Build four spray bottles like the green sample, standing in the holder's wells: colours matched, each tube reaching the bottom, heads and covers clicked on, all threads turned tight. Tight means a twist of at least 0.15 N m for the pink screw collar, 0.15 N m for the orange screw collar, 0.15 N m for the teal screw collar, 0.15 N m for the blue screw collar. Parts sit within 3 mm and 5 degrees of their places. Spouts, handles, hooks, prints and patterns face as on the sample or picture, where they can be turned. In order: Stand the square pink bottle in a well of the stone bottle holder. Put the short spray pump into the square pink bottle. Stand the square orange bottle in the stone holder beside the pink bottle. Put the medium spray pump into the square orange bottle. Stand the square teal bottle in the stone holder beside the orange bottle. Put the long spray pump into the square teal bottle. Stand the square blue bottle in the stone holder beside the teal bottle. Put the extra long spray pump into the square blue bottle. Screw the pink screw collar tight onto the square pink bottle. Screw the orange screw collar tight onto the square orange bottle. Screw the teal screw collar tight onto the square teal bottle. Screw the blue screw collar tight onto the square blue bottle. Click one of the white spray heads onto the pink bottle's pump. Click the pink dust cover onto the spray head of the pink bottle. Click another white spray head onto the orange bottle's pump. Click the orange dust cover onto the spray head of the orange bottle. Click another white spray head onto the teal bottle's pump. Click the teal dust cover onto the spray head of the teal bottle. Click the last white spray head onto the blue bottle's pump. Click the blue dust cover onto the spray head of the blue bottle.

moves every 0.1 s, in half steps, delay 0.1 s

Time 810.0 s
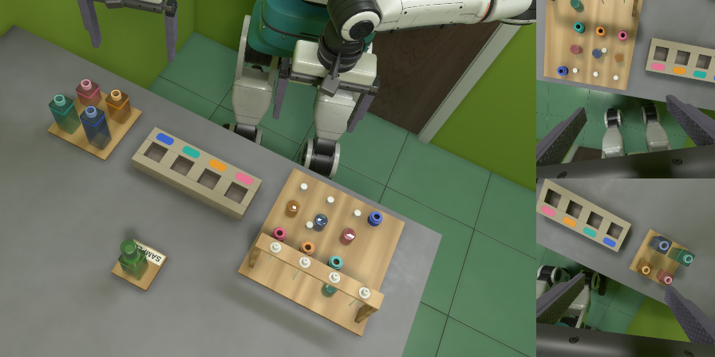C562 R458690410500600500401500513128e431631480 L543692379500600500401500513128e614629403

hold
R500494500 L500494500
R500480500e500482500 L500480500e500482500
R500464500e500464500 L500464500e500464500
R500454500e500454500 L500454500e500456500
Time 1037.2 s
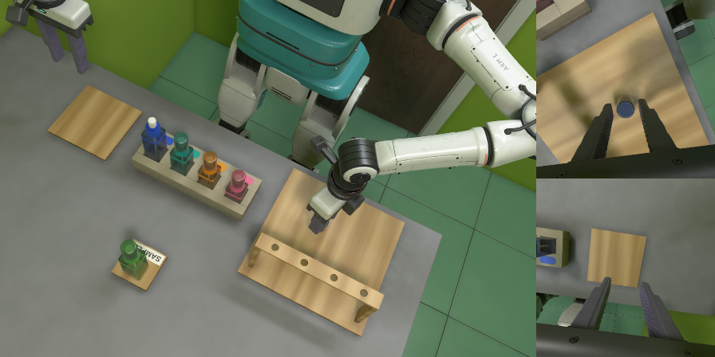C562 R424709415500600500410500544047e412658487 L557747351500600500571500570041e628656358

hold
hold
hold
L500500500500500500479
hold
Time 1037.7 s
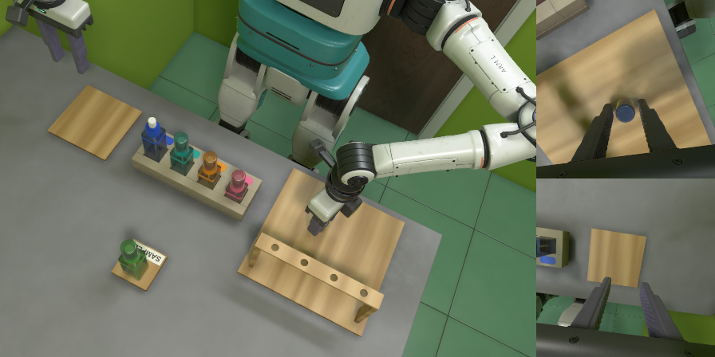C562 R424709415500600500410500544047e412658487 L558748351500600500571500570041e628657358

hold
hold
hold
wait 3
L498492500500500500490
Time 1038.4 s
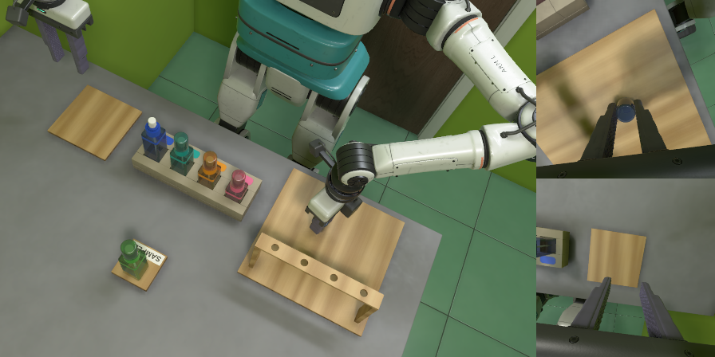C562 R424709415500600500410500544047e412658487 L558748351500600500571500570028e628657358

L496480501
L481462505
L460446515
L440438524e450468481
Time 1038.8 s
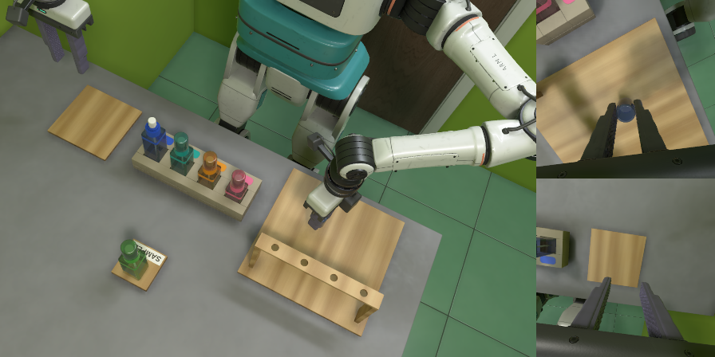C562 R424709415500600500410500544047e412658487 L553740352500600500571500570028e626654357

L429438529e436460481
L423438530
L421438530
L419438529
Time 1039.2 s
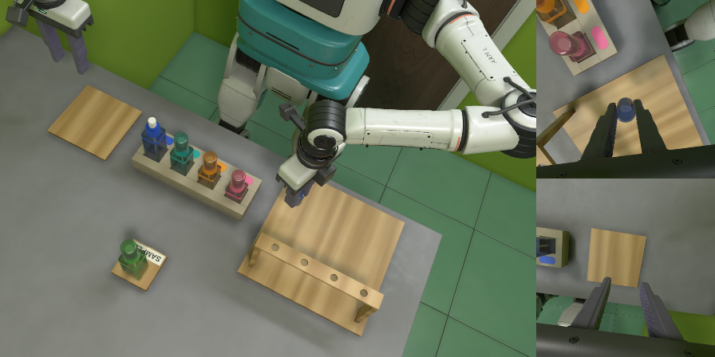C562 R424709415500600500410500544047e412659487 L537727359500600499571500570028e610646354

L419442531
L417446533
L413454534
L411460534
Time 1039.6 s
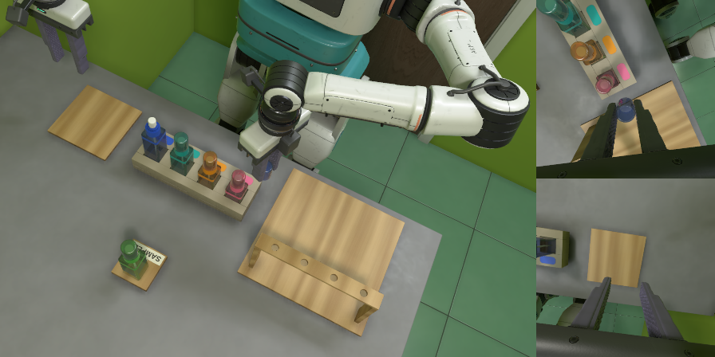C562 R424709415500600500410500544047e412658487 L521716365500600500571500570028e597641353

L409464534
L409468534
L408468536
L408468536
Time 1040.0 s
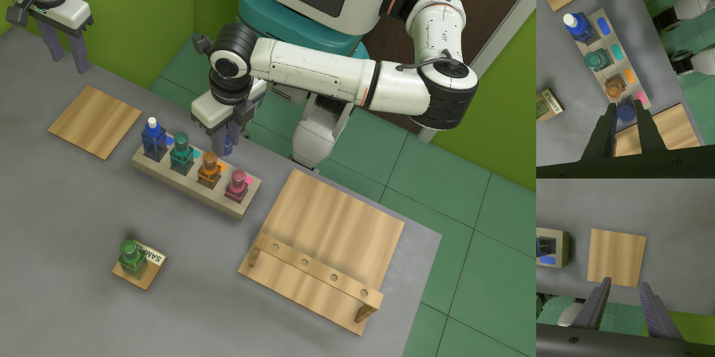C562 R424709415500600500410500544047e412658487 L498707374501600500571499570028e571636359

L409468534
L409468534
L411468534
L419474531
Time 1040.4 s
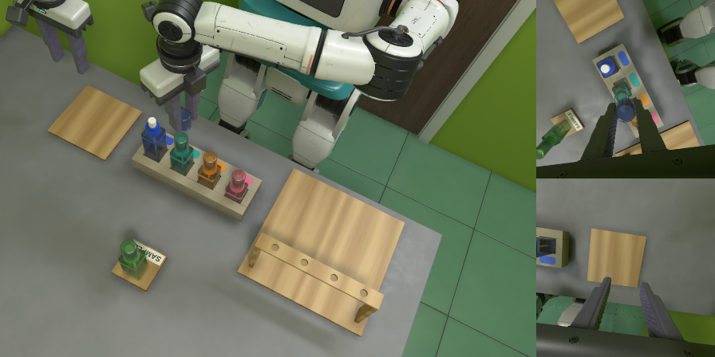C562 R424709415500600500410500544047e412658487 L478700382501600500571499570028e551634369

L434484525
L453494516500500502500
L473504508
L488508502
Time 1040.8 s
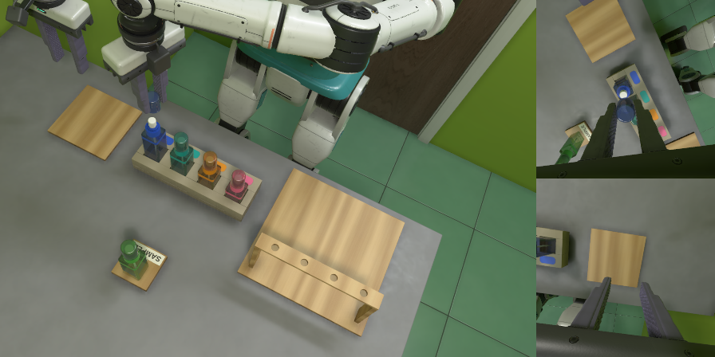C562 R424709415500600500410500544047e412659487 L468698386501600500571500570028e542635377

hold
L500502500
hold
hold
L500500500
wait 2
L500520500
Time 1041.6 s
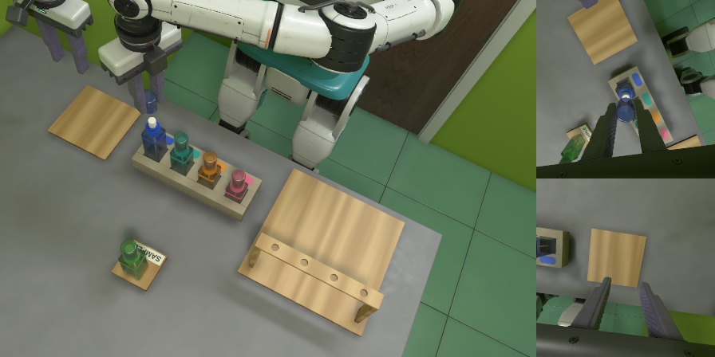C562 R424709415500600500410500544047e412659487 L467699387500600500571500570028e541636378

L500540498
L500552498
L500554498
L500546500
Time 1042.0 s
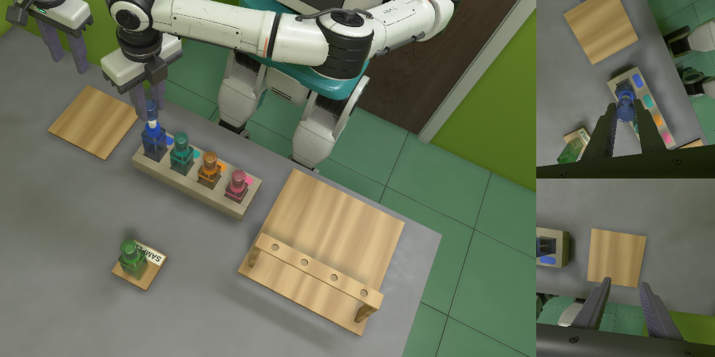C562 R424709415500600500410500544047e412659487 L467708386500600500571500570028e541641376

L500532500
L500522500
L500516500
L500508500
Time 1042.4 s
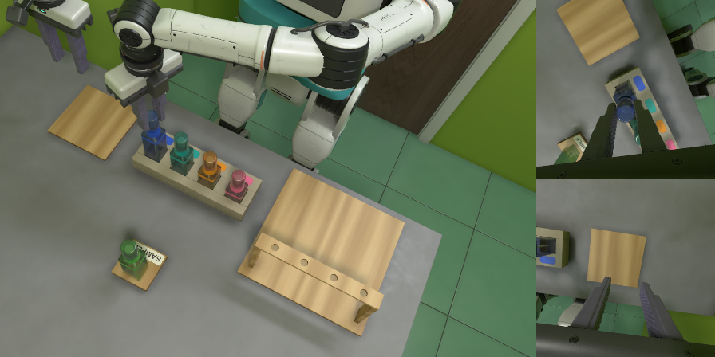C562 R424709415500600500410500544047e412659487 L467714386500600500571500570028e541643375

L500502500
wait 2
L500510500
L500518500
L500524500
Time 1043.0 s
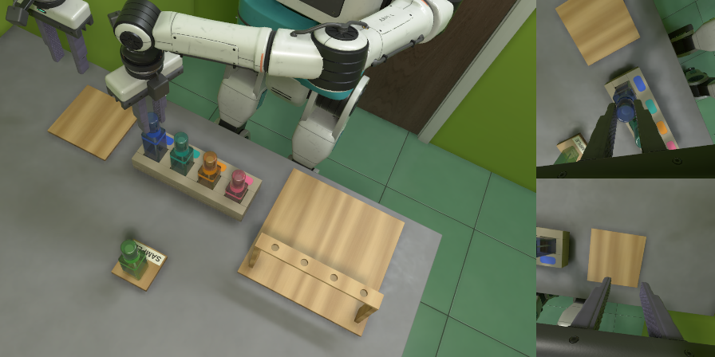C562 R424709415500600500410500544047e412658487 L467715386500600500571500570028e541643375

L500528498
L500528498
L500526498
L500516498
L500504498
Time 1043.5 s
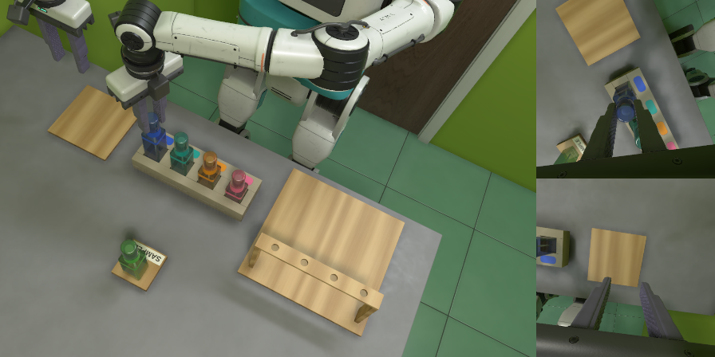C562 R425709415500600500410500544047e412658487 L467715386500600500571500570028e541644375

L500502500
hold
hold
hold
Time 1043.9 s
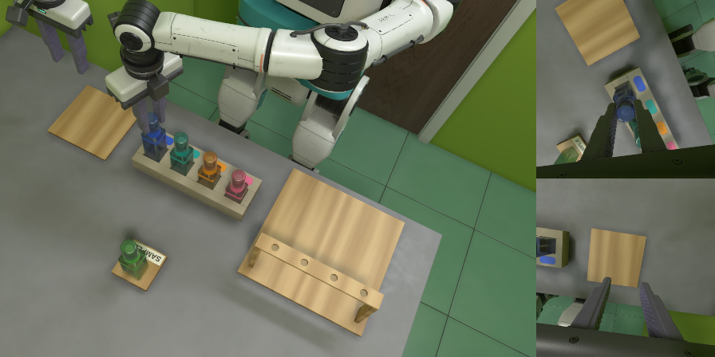C562 R424709415500600500410500544047e412659487 L467715386500600500571500570028e541643375

L500502500500500500510
hold
hold
hold
hold
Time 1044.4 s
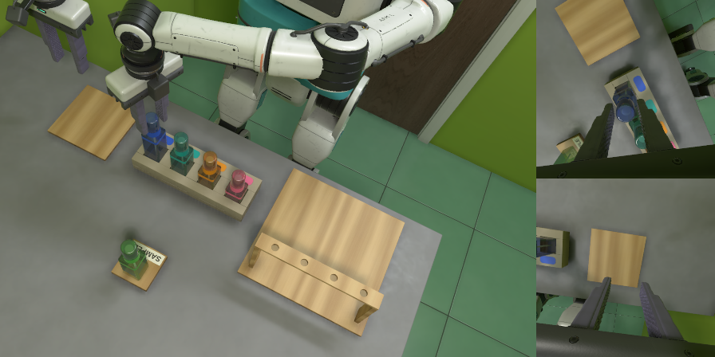C562 R424709415500600500410500544047e412659487 L467716386500600500571500570038e541643375

hold
L500496500
L502484500
L506468501
L525450509
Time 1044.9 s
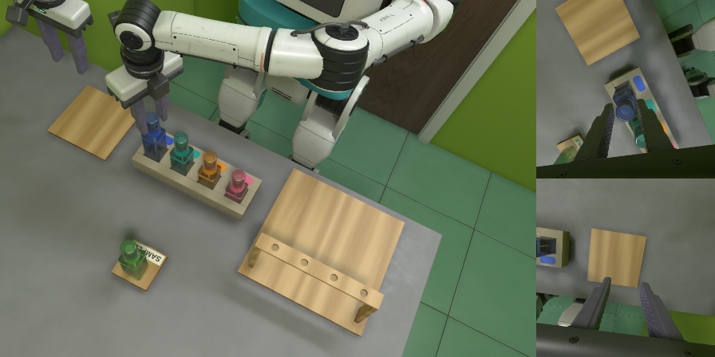C562 R424709415500600500410500544047e412659487 L467714386500600500571500570038e541643375

L548438521
L569444530
L580458533500500498533
L576472533
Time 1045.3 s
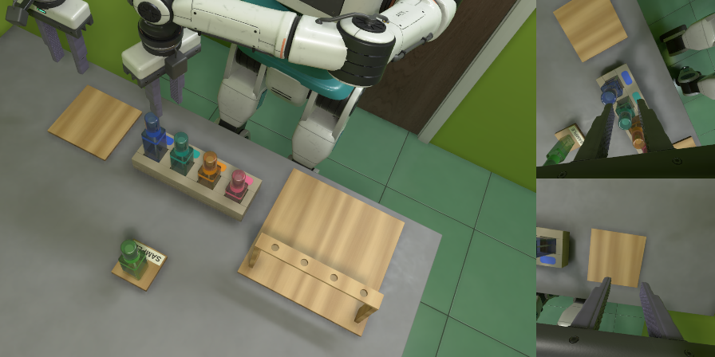C562 R424709415500600500410500544047e412659487 L479701391499600499571501570038e553632369

L561480527
L542486518
L525492511
L511496506
